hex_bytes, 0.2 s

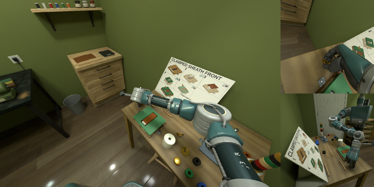R -3 555 474, 0 100 0, 23 0 97, 12, tips 15 33 126, 24 59 126, 6 61 126, -10 41 66, -21 39 60. Base. Camera 1352, 0 68 73, 100 0 0

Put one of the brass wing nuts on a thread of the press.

800800800800800800FFF80B84C7DC7FC7EF7F78007EC7F78008007D98098007D8800800800
